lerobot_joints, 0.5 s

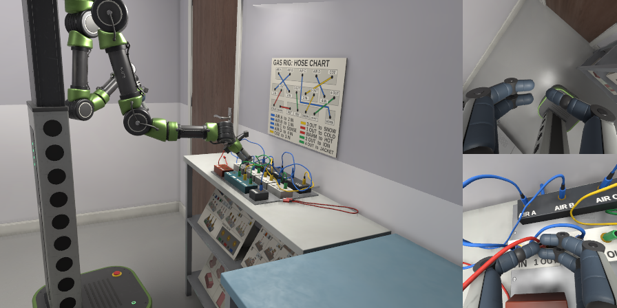R joints 18 6 81 59 -64 52, 646 -289 912, 68 -3 -73, -17 -98 -12, 0, tips 0 -9 130, 12 9 131, -12 4 131. L joints 26 -14 140 27 -110 100, 358 341 1058, 11 33 -94, 48 -84 -24, 16, tips 0 17 130, 12 -16 131, -12 -16 130. Torso joints 743. Base. Camera -283 -1559 1334, 54 81 -24, 84 -54 3
{"right_j1.pos": 18.1, "right_j2.pos": 6.4, "right_j3.pos": 81.5, "right_j4.pos": 59.0, "right_j5.pos": -64.3, "right_j6.pos": 52.3, "right_grip.pos": 0, "right_thumb_x.pos": 0.0, "right_thumb_y.pos": -9.1, "right_thumb_z.pos": 129.6, "right_index_x.pos": 11.5, "right_index_y.pos": 8.8, "right_index_z.pos": 130.9, "right_middle_x.pos": -11.5, "right_middle_y.pos": 3.9, "right_middle_z.pos": 130.8, "left_j1.pos": 25.9, "left_j2.pos": -14.1, "left_j3.pos": 140.5, "left_j4.pos": 27.2, "left_j5.pos": -109.5, "left_j6.pos": 100.2, "left_grip.pos": 13, "left_thumb_x.pos": 0.0, "left_thumb_y.pos": 17.1, "left_thumb_z.pos": 129.8, "left_index_x.pos": 11.5, "left_index_y.pos": -16.0, "left_index_z.pos": 130.7, "left_middle_x.pos": -11.5, "left_middle_y.pos": -16.1, "left_middle_z.pos": 130.5, "t1.pos": 742.9, "forward.pos": 0.0, "left.pos": 0.0, "turn_left.pos": 0.0}

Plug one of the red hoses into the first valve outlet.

{"right_j1.pos": 18.2, "right_j2.pos": 6.7, "right_j3.pos": 80.4, "right_j4.pos": 59.4, "right_j5.pos": -64.0, "right_j6.pos": 51.4, "right_grip.pos": 0, "right_thumb_x.pos": 0.0, "right_thumb_y.pos": 2.6, "right_thumb_z.pos": 122.7, "right_index_x.pos": 11.5, "right_index_y.pos": -0.6, "right_index_z.pos": 126.6, "right_middle_x.pos": -11.5, "right_middle_y.pos": -3.1, "right_middle_z.pos": 126.2, "left_j1.pos": 25.8, "left_j2.pos": -14.1, "left_j3.pos": 140.5, "left_j4.pos": 27.2, "left_j5.pos": -109.5, "left_j6.pos": 100.3, "left_grip.pos": 13, "left_thumb_x.pos": 0.0, "left_thumb_y.pos": 17.6, "left_thumb_z.pos": 130.0, "left_index_x.pos": 11.5, "left_index_y.pos": -15.5, "left_index_z.pos": 131.1, "left_middle_x.pos": -11.5, "left_middle_y.pos": -15.3, "left_middle_z.pos": 130.9, "t1.pos": 742.9, "forward.pos": 0.0, "left.pos": -0.2, "turn_left.pos": 0.0}
